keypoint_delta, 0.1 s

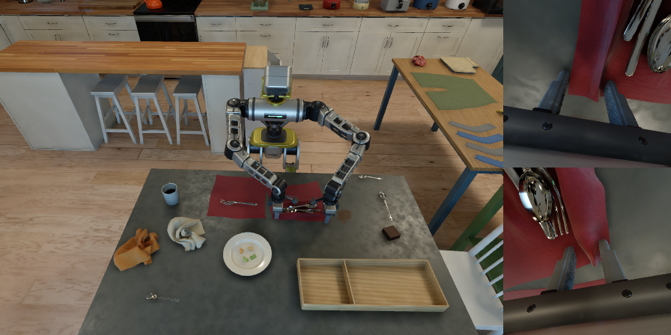R 117 1196 948, 0 100 5, -6 5 -100, 32. L 364 1197 926, 0 100 0, 6 0 100, 48. Base. Camera 1210, -1 68 73, 100 1 0

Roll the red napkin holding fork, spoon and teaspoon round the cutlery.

R499504500500500497500500506 L500504499499501494500499503 B500500500
